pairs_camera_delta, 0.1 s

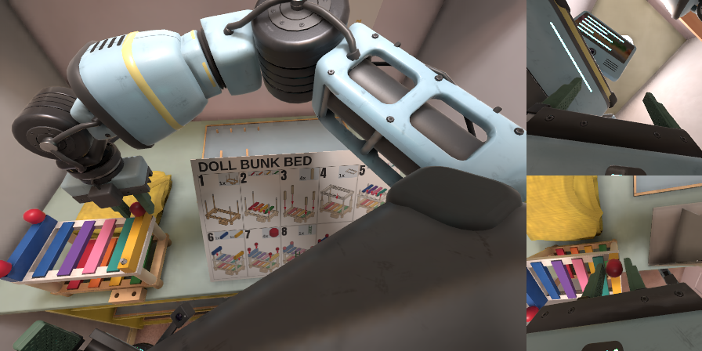R -255 68 428, 0 64 76, 98 -16 13, 35. L -145 165 179, 17 -71 -69, -93 -35 12, 110. Base. Head -30 50. Camera 549, 0 -64 -76

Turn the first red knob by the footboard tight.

R: position x=+0 y=+0 z=+0 rotation rx=+0.0 ry=-19.0 rz=-22.6 | L: position x=+0 y=+0 z=+0
